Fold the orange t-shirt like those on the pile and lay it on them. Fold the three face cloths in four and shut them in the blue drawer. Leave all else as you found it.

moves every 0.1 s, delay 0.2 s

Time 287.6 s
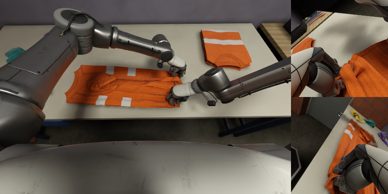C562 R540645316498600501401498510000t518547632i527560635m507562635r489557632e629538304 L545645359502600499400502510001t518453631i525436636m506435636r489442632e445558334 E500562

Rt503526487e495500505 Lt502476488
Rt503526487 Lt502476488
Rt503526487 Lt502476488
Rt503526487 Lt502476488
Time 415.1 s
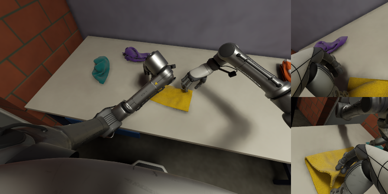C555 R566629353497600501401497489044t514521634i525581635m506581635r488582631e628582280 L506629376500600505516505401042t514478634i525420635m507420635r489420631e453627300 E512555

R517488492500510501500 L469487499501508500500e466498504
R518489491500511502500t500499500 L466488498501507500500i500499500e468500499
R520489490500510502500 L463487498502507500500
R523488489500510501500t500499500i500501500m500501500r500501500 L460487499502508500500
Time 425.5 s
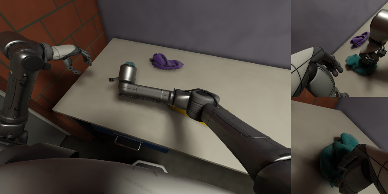C555 R475648376500600502496498600002t518547630i524565634m506566634r488565632e554598305 L426598359512598517443521421049t513482634i525417635m507417636r489416631e377612273 E512555

R500501500t501519491m500492497
R501501500t501520491i498483494m499492497r500498500
R501501501t502521491m499492497r500498500
R501501501t502521490i498483493
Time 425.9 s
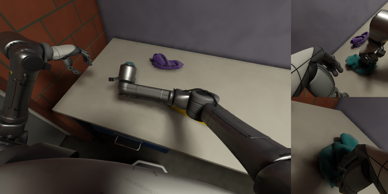C555 R475648376500600502496498600002t518546630i524565635m507564634r488562632e554597305 L426598359512598517443521421049t513482634i525417635m507417636r489416631e377612273 E512555

Rt502522490i498482493m500491496
Rt502522490r500499500
Rt502522490
Rt502522490r500499500
Rt502522489m500490496r500499500
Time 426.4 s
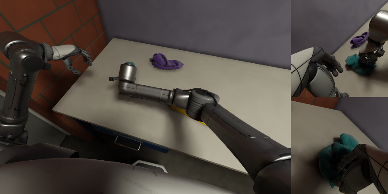C555 R475648377500600502496498600001t518547631i526564635m507564635r488560632e554597305 L426598359512598517443521421049t513482634i525417635m507417636r489416631e377612273 E512555

Rt502522489
Rt502522489i497481493
Rt502522489
Rt502523489r500499500
Rt502523489i496481492m499490496
Rt502523489
R501499499t502523489
R501496500500499500500t502524488r500499500
R501490502500498500500t502524488i497480492
R501485502501497500500t502524488
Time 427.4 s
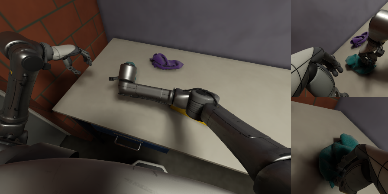C555 R475647377500600502495498600001t518547631i525565635m506563635r488559632e554597305 L426598359512598517443521421049t513482634i525417635m507417636r489416631e377612273 E512555

R501481502501497500500t502524489
R502479503501497500500t502524489e504488507 Lt500501500m500499500
R502478503502496500500t502524489m500490496e505487508 L500499498501501500500
R502476504503494499500t502524488r500499500e507487507 L501499499501502500500t500502500i500498500m500498500r500499500
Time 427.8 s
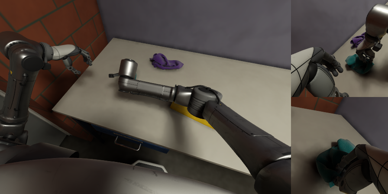C555 R475640378500600503491497600001t518547631i525565636m506563635r488558632e556593307 L426598359512598517443521421049t513482634i525417635m507417636r489416631e377612273 E512555

R503472505504492499500t502524488i497479491m500489495e508486508 L501498499501503499500
R504468506504490498500t502524488e511483509 L502498499501503499500r500498500
R506465508505489498500t502524488e512480510 L502498499501503499500t500501500i500499500m500499500
R506462508505489498500t502524488e513478509 L502497499502503499500t500501500i500499500m500499500r500498500
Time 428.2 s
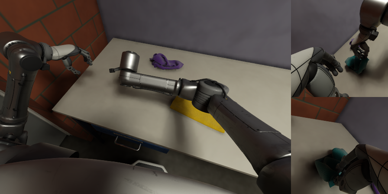C555 R476628381501600509480492598000t518547632i525565636m506563635r488557632e560587311 L426598359514597518440522423052t513483634i525415635m507415636r489415631e377612272 E512555

R507459508505489498500t502524488e513477509 L502497499502504499500t500502500i500498500m500498500
R507458507506489498500t502524488e515477508 L503498499501504499500
R507459506506489498500t502524488e514476508 L504498499501503499500t500502500r500498500
R508459505505490498500t502524488e514477506 L504497499502503499500i500499500m500499500
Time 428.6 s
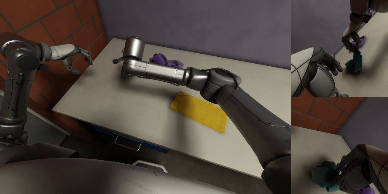C555 R479612385502598517463485592000t518548631i526565636m506563635r488557632e567578315 L427597359517597519436525427056t513485634i525413635m507413636r489413631e377612272 E512555

R508460503505490498500t502524488e514477505 L504498499502504499500t500502500i500498500m500498500
R508461500505489498500t502524488i496478491e514476505 L504498499501504498500i500499500m500499500
R509461498505490497500t502524488e514476504 L504499500501504498500t500502500i500498500m500498500r500498500
R510460496505490496500t502523488e513474504 L505499500502504498500
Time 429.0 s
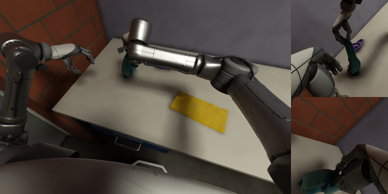C555 R482595387503597525449479583000t518548631i525565636m506563635r488557632e573568317 L429597360519596520433528431059t512487634i525412635m507412636r488411631e377612272 E512555

R512460494504490495500t502524488e514472503 L506499500503505498500t500502500i500498500m500498500r500498500
R514459492504491495500t502524488e516473501 L508499500503505497500t500501500
R517458492504491496500t502524488r500499500e519473499 L509499501502505497500t500502500i500498500m500498500r500498500
R519460492504490495500t502524488e519473498 L509499501502505498500t500501500i500499500m500499500r500499500
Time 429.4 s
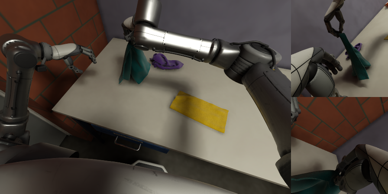C555 R486578386505594533436478574000t518548631i524565636m506562635r488557632e581556318 L431597360524595522430533437063t512489634i525410635m507410636r488409631e378614272 E512555

R521463491504490495500t502523488e521474496 L510498501502505498500t500502500i500498500m500498500r500498500
R522466490505491495500t502523488e522475495 L511499501502505497500i500499500
R523470490505491495500t502523488 L511499501502505497500t500502500i500498500m500498500r500498500
R523475489504491495500t502523488 L511499501502505497500t500501500i500499500
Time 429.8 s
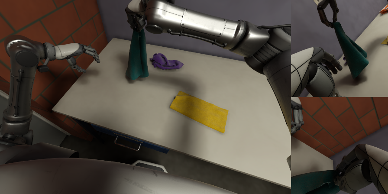C555 R495562383507591541424478562000t518548631i524565636m506562635r488556632e590545316 L435597361529593522426537443066t512490634i525408635m507408635r488407631e380615274 E512555

R523481489503491495500t502523488 L512499500502505498500t500501500i500499500
R523487489502491495500t502523488 L512499500502504498500
R525490489501491495500t502523488 L513499500502504497500
R526492487500492495500t502523488 L514499500502505497500
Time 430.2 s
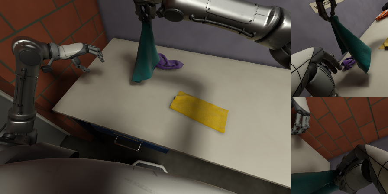C555 R504554379508588546415481550000t518549631i524565636m506562635r488556632e601539312 L440597362534591522424541450068t512491634i525407635m507407635r488406631e382616276 E512555

R528493486499493494500t502523488 L515499500502505498500e510505508
R529493485499493494500t502523488 L516499500501504498500
R530494484499492494500t502523488 L517500499501504497500
R532495483499492494500t502523488 L518499499502505497500
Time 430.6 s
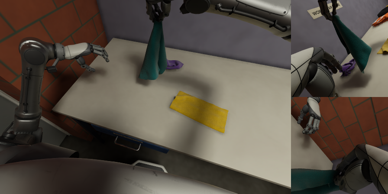C555 R516551374510587548409488539000t519549631i524565636m506562635r488556632e611534306 L446597363539589522422545456068t512491634i525407635m507407635r488406631e386618278 E512555

R533496482499492494500t502523488 L519499499502505498500
R533497482499493495500t502523488 L519499499501505498500
R528498485499494496500t502523488 L515499499501504498500
R521498489499496497500t502523488 L511499499501502498500
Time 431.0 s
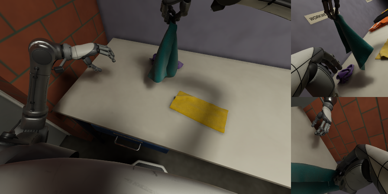C555 R531549366511587549404497527000t519549631i524565636m506562635r488556632e622531297 L455597363545587520421549463068t512491634i525407635m507407635r488406631e389619281 E512555

R511500494499498498500t502523488 L506499499
R503500497t502523488
Rt502523488
R500499499t502523488
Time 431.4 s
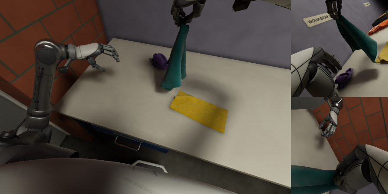C555 R535549364512587549403499524000t519549631i524565636m506562635r488556632e626530293 L457597363546586520421550465068t512491634i525407635m507407635r488406631e390620282 E512555

Rt502523488
Rt502523488
R502499498t502523488
R502499498t502523488
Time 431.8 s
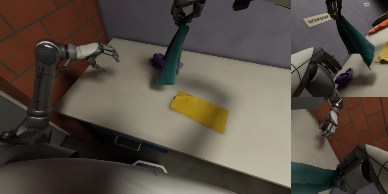C555 R535549364512587548403500524000t519549631i524565636m506562635r488556632e626530293 L457597363546586520421550464068t512491634i525407635m507407635r488406631e390620282 E512555

R502499498t502523488
Rt502523488
Rt502523488
Rt502523488
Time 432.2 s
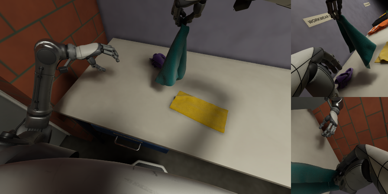C555 R535549364512587548403500525000t519549631i524565636m506562635r488556632e626530293 L457597363546586520421550464068t512491634i525407635m507407635r488406631e390620282 E512555

Rt502523488
Rt502523488
Rt502523488
Rt502523488
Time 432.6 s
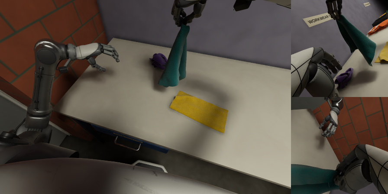C555 R535549364512587548403500525000t519549631i524565636m506562635r488556632e626530293 L457597363546586520421550464068t512491634i525407635m507407635r488406631e390620282 E512555

Rt502523488
Rt502523488
Rt502523488
Rt502523488
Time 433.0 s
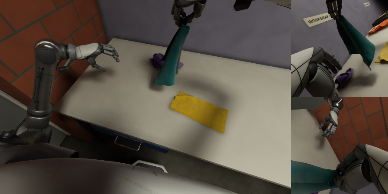C555 R535549364512587548403500525000t519549631i524565636m506562635r488556632e626530293 L457597363546586520421550464068t512491634i525407635m507407635r488406631e390620282 E512555

Rt502523488
Rt502523488
Rt502523488
Rt502523488
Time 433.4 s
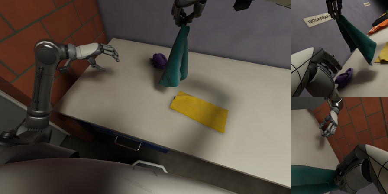C555 R535549364512587548403500525000t519549631i524565636m506562635r488556632e626530293 L457597363546586520421550464068t512491634i525407635m507407635r488406631e390620282 E512555

Rt502523488
Rt502523488
Rt502523488
Rt502523488
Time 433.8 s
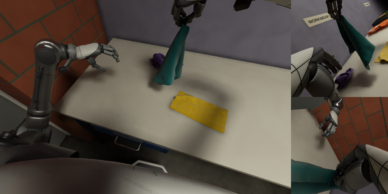C555 R535549364512587548403500525000t519549631i524565636m506562635r488556632e626530293 L457597363546586520421550464068t512491634i525407635m507407635r488406631e390620282 E512555

Rt502523488
Rt502523488
Rt502523488
Rt502523488
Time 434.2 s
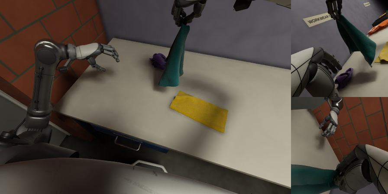C555 R535549364512587548403500525000t519549631i524565636m506562635r488556632e626530293 L457597363546586520421550464068t512491634i525407635m507407635r488406631e390620282 E512555

Rt502523488
Rt502523488
Rt502523488
Rt502523488
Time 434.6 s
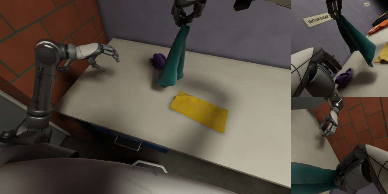C555 R535549364512587548403500525000t519549631i524565636m506562635r488556632e626530293 L457597363546586520421550464068t512491634i525407635m507407635r488406631e390620282 E512555

Rt502523488
Rt502523488
Rt502523488
Rt502523488
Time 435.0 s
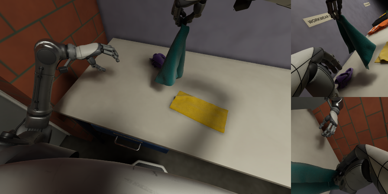C555 R535549364512587548403500525000t519549631i524565636m506562635r488556632e626530293 L457597363546586520421550464068t512491634i525407635m507407635r488406631e390620282 E512555

Rt502523488
Rt502523488
Rt502523488
Rt502523488
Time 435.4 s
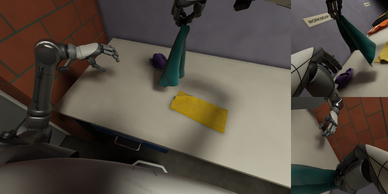C555 R535549364512587548403500525000t519549631i524565636m506562635r488556632e626530293 L457597363546586520421550464068t512491634i525407635m507407635r488406631e390620282 E512555

Rt502523488
Rt502523488
Rt502523488
Rt502523488
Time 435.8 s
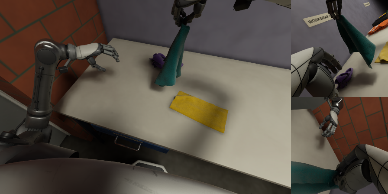C555 R535549364512587548403500525000t519549631i524565636m506562635r488556632e626530293 L457597363546586520421550464068t512491634i525407635m507407635r488406631e390620282 E512555

Rt502523488
Rt502523488
Rt502523488
Rt502523488
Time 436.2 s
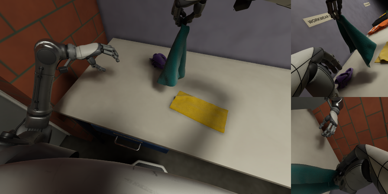C555 R535549364512587548403500525000t519549631i524565636m506562635r488556632e626530293 L457597363546586520421550464068t512491634i525407635m507407635r488406631e390620282 E512555

Rt502523488
Rt502523488
Rt502523488
Rt502523488
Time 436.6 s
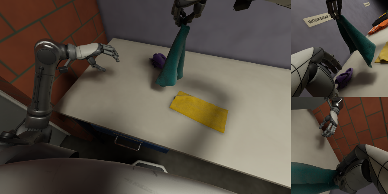C555 R535549364512587548403500525000t519549631i524565636m506562635r488556632e626530293 L457597363546586520421550464068t512491634i525407635m507407635r488406631e390620282 E512555

Rt502523488
Rt502523488
Rt502523488
Rt502523488
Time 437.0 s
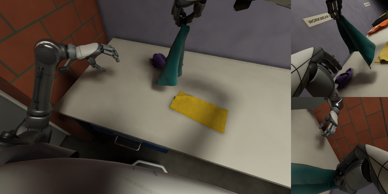C555 R535549364512587548403500525000t519549631i524565636m506562635r488556632e626530293 L457597363546586520421550464068t512491634i525407635m507407635r488406631e390620282 E512555

Rt502523488
Rt502523488
Rt502523488
Rt502523488
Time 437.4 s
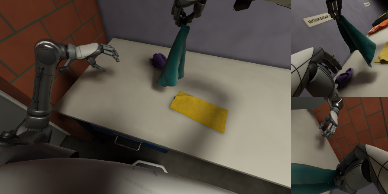C555 R535549364512587548403500525000t519549631i524565636m506562635r488556632e626530293 L457597363546586520421550464068t512491634i525407635m507407635r488406631e390620282 E512555

Rt502523488
Rt502523488
Rt502523488
Rt502523488
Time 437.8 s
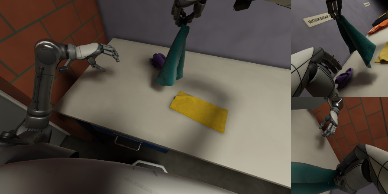C555 R535549364512587548403500525000t519549631i524565636m506562635r488556632e626530293 L457597363546586520421550464068t512491634i525407635m507407635r488406631e390620282 E512555

Rt502523488
Rt502523488
Rt502523488
Rt502523488
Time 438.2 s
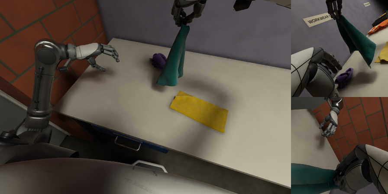C555 R535549364512587548403500525000t519549631i524565636m506562635r488556632e626530293 L457597363546586520421550464068t512491634i525407635m507407635r488406631e390620282 E512555

Rt502523488
Rt502523488
Rt502523488
Rt502523488
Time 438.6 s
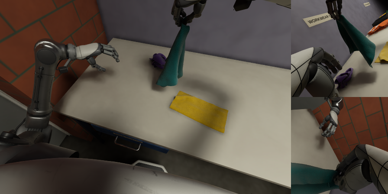C555 R535549364512587548403500525000t519549631i524565636m506562635r488556632e626530293 L457597363546586520421550464068t512491634i525407635m507407635r488406631e390620282 E512555

Rt502523488
Rt502523488
Rt502523488
Rt502523488
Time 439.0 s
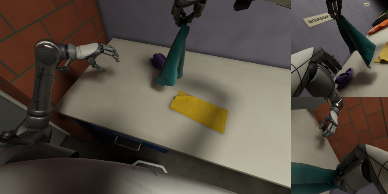C555 R535549364512587548403500525000t519549631i524565636m506562635r488556632e626530293 L457597363546586520421550464068t512491634i525407635m507407635r488406631e390620282 E512555

Rt502523488
Rt502523488
Rt502523488
Rt502523488
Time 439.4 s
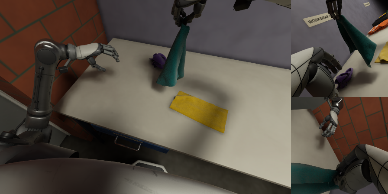C555 R535549364512587548403500525000t519549631i524565636m506562635r488556632e626530293 L457597363546586520421550464068t512491634i525407635m507407635r488406631e390620282 E512555

Rt502523488
Rt502523488
Rt502523488
Rt502523488
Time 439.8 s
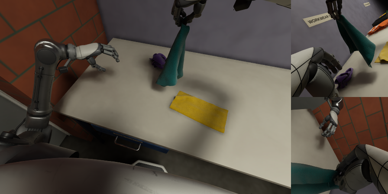C555 R535549364512587548403500525000t519549631i524565636m506562635r488556632e626530293 L457597363546586520421550464068t512491634i525407635m507407635r488406631e390620282 E512555

Rt502523488
Rt502523488
Rt502523488
Rt502523488
